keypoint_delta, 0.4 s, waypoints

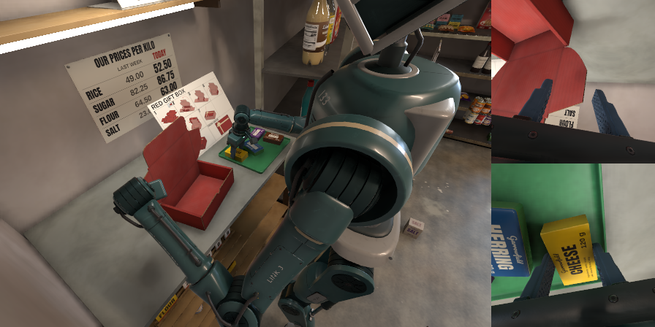R -72 667 844, -17 98 12, -56 0 -83, 51. L -306 496 441, -33 71 63, -88 0 -47, 56. Base. Camera 698, -3 66 75, 100 5 0

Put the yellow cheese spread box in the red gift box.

R499436490494500492505500509 L500500501500500497500500498 B501500500
